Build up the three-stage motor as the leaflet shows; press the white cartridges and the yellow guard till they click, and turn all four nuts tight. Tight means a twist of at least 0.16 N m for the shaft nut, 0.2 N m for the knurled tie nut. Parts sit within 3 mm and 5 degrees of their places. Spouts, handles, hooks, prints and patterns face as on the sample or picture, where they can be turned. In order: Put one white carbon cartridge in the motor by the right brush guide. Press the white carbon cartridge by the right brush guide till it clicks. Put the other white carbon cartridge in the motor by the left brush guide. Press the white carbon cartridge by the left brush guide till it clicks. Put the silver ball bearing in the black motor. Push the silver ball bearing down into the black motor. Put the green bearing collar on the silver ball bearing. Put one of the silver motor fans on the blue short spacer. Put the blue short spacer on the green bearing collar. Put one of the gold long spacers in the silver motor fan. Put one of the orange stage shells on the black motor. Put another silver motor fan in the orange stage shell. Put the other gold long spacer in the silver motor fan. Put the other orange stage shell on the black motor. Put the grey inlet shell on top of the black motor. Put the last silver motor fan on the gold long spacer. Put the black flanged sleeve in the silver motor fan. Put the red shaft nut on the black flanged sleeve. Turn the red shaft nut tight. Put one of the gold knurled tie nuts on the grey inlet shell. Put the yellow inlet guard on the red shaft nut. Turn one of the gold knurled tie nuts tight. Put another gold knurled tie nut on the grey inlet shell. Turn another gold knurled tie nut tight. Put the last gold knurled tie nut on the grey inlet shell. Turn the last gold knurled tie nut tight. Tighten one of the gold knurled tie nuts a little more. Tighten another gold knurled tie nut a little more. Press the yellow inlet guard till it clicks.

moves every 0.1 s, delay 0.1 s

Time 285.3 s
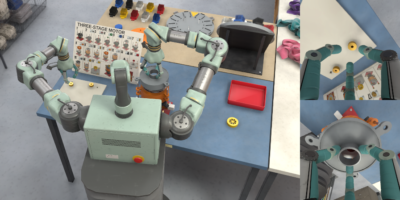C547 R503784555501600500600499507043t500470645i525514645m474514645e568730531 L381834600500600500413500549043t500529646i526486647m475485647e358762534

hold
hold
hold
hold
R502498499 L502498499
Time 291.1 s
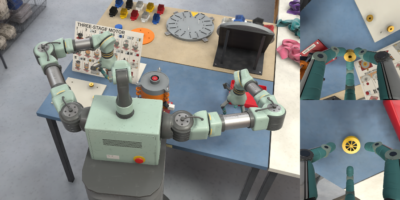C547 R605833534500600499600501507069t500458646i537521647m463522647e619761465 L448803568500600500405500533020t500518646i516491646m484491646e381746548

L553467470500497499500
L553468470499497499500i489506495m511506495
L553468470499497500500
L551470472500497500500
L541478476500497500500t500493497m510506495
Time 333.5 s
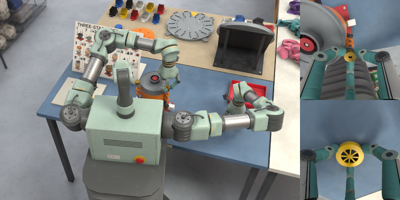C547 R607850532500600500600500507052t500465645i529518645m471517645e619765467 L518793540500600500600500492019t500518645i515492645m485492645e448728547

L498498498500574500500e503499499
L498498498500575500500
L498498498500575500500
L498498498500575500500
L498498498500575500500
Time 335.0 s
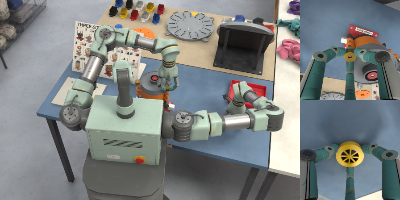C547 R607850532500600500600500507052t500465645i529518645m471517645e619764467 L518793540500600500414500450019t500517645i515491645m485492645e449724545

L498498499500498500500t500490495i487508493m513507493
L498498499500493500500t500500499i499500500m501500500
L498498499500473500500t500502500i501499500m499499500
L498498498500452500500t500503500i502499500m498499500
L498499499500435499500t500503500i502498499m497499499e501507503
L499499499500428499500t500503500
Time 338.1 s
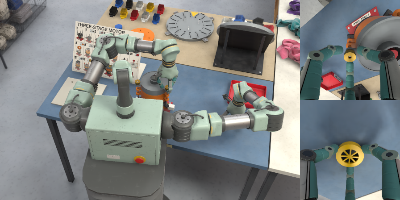C547 R606850532500600500600500507052t500465645i529518645m471517645e619764467 L518793540500600500402500521035t500525646i522488647m478487646e449739551

hold
Rt501518494i473486488m525489489 L499499499500489500500
hold
hold
hold
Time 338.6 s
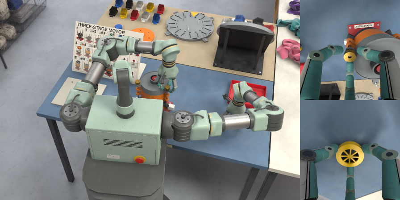C547 R606850532500600500600500507052t500465645i529517645m471518645e619764467 L518793540500600500401500486035t500525646i522488647m478487646e449742551

L498499499500501499500t500493501i492504500m506504501
L499499499500502499500t500499500i497501499m502501500
L499499499500504500500t500491497i487507495m512507495
L499498499500506500500t500495500i495503500m505503500
L498498499500514500500t500497501i501499501m500500501
L498498499500524500500t500499500i497502499m503501499
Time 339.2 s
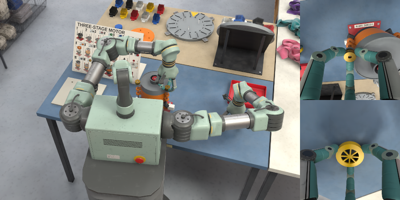C547 R606850532500600500600500507052t500465645i529517645m471518645e619764467 L518793540500600500401500489022t500519645i516491646m483491646e449742551

L498499499500542500500t500491494i485509491m515508491
Rt501518494m524488489 L499499499500559500500t500483489i476515483m525513483
L499499499500571500500t500482489i474516481m526513482
L498498499500576500500t500483491i476515483
L498498499500578500500m525512484
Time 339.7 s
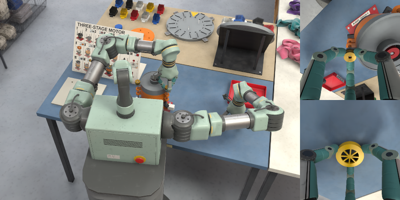C547 R606850532500600500600500507052t500465645i529518645m471518645e619764467 L518793540500600500417500555019t500517644i515491645m484492645e449737550

L498498499500578500500
L498498499500579500500
L498498498500578500500
L498498498500579500500e501493497
L498498498500578500500
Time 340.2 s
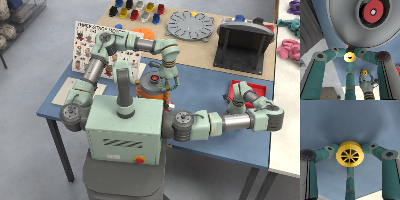C547 R607850532500600500600500507052t500465645i529518645m471518645e619764467 L518793540500600500510500599019t500517645i515491645m484492645e448732549

L498498498500579500500
L498498498500578500500
L498498498500579500500m526511484
L498498498500579500500
L498498499500579500500
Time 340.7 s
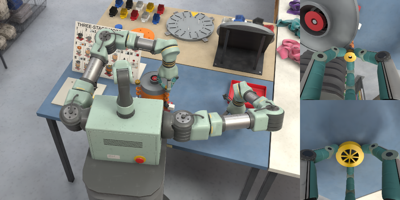C547 R606850532500600500600500507052t500465645i529518645m471518645e619764467 L518793540500600500588500547019t500518645i515492645m484492645e448730548

L498498499500578500500
Rt501518494i472486487 L498498499500578500500
L498498499500578500500
L498498499500579500500e502499499
L498498499500579500500
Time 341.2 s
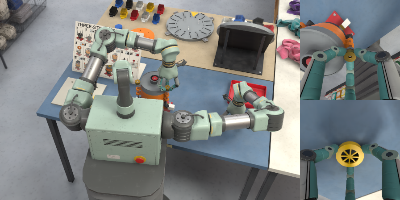C547 R606850532500600500600500507052t500465645i529518645m471518645e619764467 L518793540500600500576500435019t500518645i516492645m485492645e448726546

L498498499500579500500
L498498499500578500500
L498498498500578500500i474513483m524511485
L498498498500578501500
L498498498500579501500
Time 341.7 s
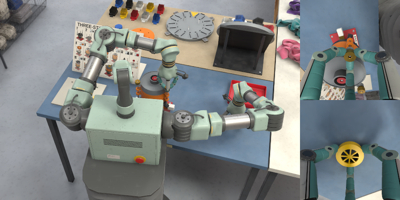C547 R606850532500600500600500507052t500465645i529518645m471518645e619764467 L518793540500600500488500401019t500518645i516492645m485491645e448726546

L498498499500575500500
L498498499500554500500
L498498499500531500500
hold
hold
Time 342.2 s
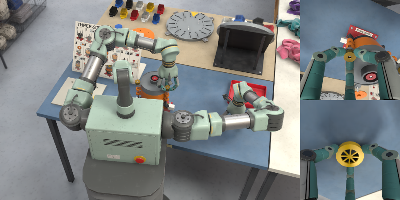C547 R606850532500600500600500507052t500465645i529518645m471518645e619764467 L518793540500600500415500448019t500517645i515491645m485491645e448724545

hold
hold
L498498499500498500500t500491496i486508492m513506493
L498498499500492500500t500501500i499500500m501500500
L498498499500473500500t500502500i501499500m499499500
L498499499500451500500t500503500i502499500m498499500
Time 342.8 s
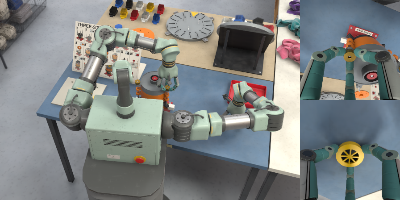C547 R606850532500600500600500507052t500465645i529518645m471518645e619764467 L518793540500600500416500446022t500518645i517491646m484490645e448724545

L499499499501435500500t500503500i502498500m497499500e502507502
L499499499501428500500
L499499499501426499500t500501500
L499499498500425499500t500501500i502499500m498499500
L499499498500425499500t500503501i502499500m497499500
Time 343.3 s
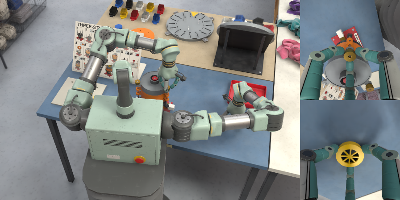C547 R606850532500600500600500507052t500465645i529518645m471518645e619764467 L518793540500600500499500400028t500522645i520489646m481489646e448726546

L499499499500424500500i502499500
L499499499500424500500t500503501i502499500m498499501
L499499499500425500500t500502501
L498499498500425500500m499499501
L498498499500425500500
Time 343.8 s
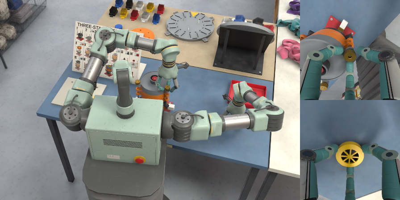C547 R606850532500600500600500507052t500465645i529518645m471518645e619764467 L518793540500600500586500450035t500525646i522487646m478487647e448727547

L498498499501425500500e501508503
L499498499501425500500
L499499499501425500500
L499499499500425499500
L499499499500424499500
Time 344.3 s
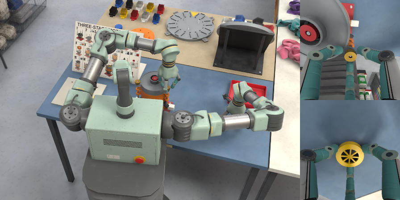C547 R606850532500600500600500507052t500465645i529518645m471518645e619764467 L518793540500600500592500540036t500526647i522487646m478487647e448729548

L498499499500424500500
L498499498500424500500
L499499498500425500500
L499499498500425500500e503512503
L499499499500425500500
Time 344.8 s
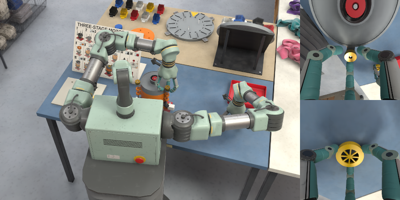C547 R606850532500600500600500507052t500465645i529518645m471518645e619764467 L518793540500600500511500599036t500526647i522487646m478487647e448732549

L499499499500425500500
L499498499500425500500
L499498499500425500500
L499499499500425500500e503515503
Rt501518494m524488490 L499499499501425500500
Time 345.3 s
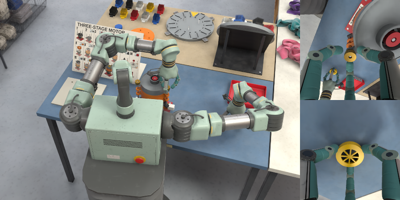C547 R606850532500600500600500507052t500465645i529518645m471518645e619764467 L518793540500600500419500559036t500526647i522487646m478487647e449737550

L498499499500428500500
L498499499500448500500
L498499499500470500500
hold
hold
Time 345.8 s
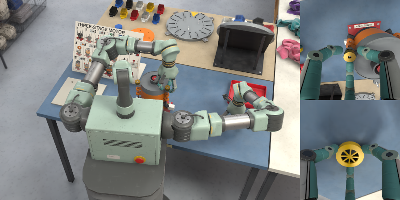C547 R606850532500600500600500507052t500465645i529518645m471517645e619765467 L518793540500600500401500487036t500526647i522487646m478487647e449741551

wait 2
L499498499500502500500t500491500i493504500m507504500
L499498499500503500500t500497499i498501499m503502499
L499498499500504500500t500490496i488506495m512507494
L499499499500506500500t500495500i496502500m504503500
L498499499500513499500t500498501i501499501m498499501
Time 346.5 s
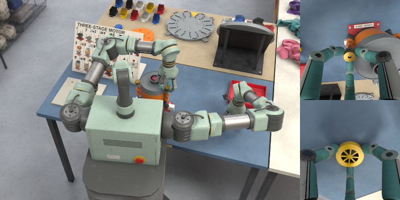C547 R606850532500600500600500507052t500465645i529518645m471517645e619765467 L518793540500600500401500488024t500520645i518490645m483490645e449741551

L498499499500524499500t500498499i496503498m505503498
L498500499500542500500t500489493i485509491m517509490
L499499499500559500500t500482489i476515483m526514482
L499498498500571500500
L499498498500577500500i478513485m524513484
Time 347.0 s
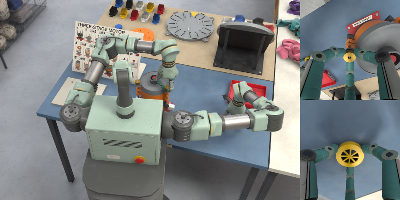C547 R606850532500600500600500507052t500465645i529518645m471517645e619765467 L518793540500600500404500527020t500517645i515491644m484491645e449739551

L499498498500578500500m524512485e501491497
L498498498500578500500i478513486
L498498498500578500500
L498498498500579500500
L498498498500579500500
